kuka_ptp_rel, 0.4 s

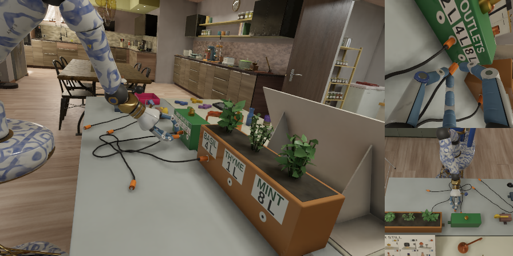R joints 18 40 33 125 21 -35 26, 617 106 54, 77 14 -62, 46 -80 38, 20, tips 0 -9 146, 27 16 146, -10 9 146. Torso joints 485. Base. Camera 487 -693 376, 24 91 -33, 97 -22 11

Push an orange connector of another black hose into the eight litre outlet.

PTP_REL {A1 -2.58, A2 -0.93, A3 -2.27, A4 -3.50, A5 4.74, A6 5.34, A7 -2.55}
GRIP(4.7)
